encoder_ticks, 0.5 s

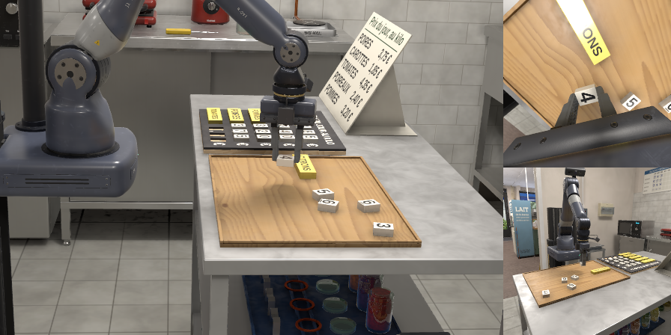R joints 10 38 92 0 49 -85, 493 -79 71, 1 -1 -100, 97 -25 1, 35. Torso joints 534. Base. Camera 267 -1739 594, 9 95 -31, 100 -8 4
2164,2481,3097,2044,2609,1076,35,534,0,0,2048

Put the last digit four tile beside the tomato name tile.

1986,2426,3195,2049,2568,1203,26,534,0,0,2048
